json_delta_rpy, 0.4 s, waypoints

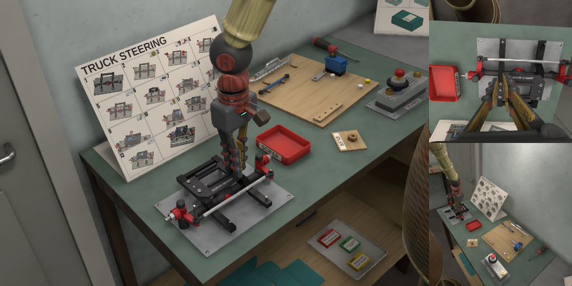R 446 338 958, 0 0 -100, -18 98 0, 12. Base. Camera -200 773 1621, 68 -40 -61, -55 -83 -7

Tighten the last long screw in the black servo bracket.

{"arm": {"position": {"x": 0.6, "y": -2.8, "z": 0.0}, "rotation": {"roll": -0.1, "pitch": 0.2, "yaw": 21.6}, "grip": 0.06}, "base": {"forward": 0.5, "left": -0.1, "turn_left": 0.0}}
